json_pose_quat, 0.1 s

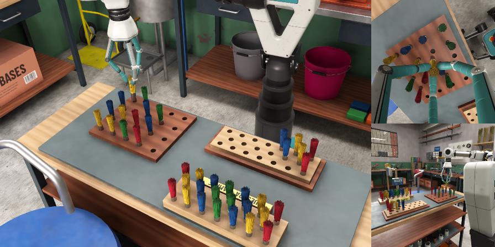R 508 -327 1017, 0 0 -100, -43 90 0, 14, tips 0 -11 198, 12 8 199, -12 7 199. Base. Camera 1303 336 1659, -66 -40 -63, -47 88 -6
{"arm": {"position": [0.508, -0.327, 1.017], "rotation": [0.001, -0.223, 0.975, 0.000], "gripper": 0.014, "thumb": [0.000, -0.011, 0.198], "index": [0.012, 0.008, 0.199], "middle": [-0.012, 0.007, 0.199]}, "base": [0.000, 0.000, 0.000]}

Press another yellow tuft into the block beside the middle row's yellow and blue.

{"arm": {"position": [0.511, -0.275, 1.050], "rotation": [-0.001, -0.223, 0.975, 0.000], "gripper": 0.012, "thumb": [0.000, 0.006, 0.191], "index": [-0.013, -0.008, 0.187], "middle": [0.014, -0.007, 0.187]}}
